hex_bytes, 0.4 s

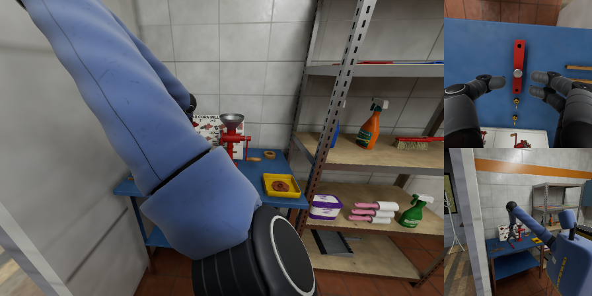R -167 471 725, 2 100 0, -100 2 9, 42, tips 0 -33 159, 15 31 160, -15 31 160. Base. Head -75 25. Camera 552, 0 43 90, 100 0 0

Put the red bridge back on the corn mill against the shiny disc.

80E80882B7D8804800BA6800800800800800800800800800800800800800800
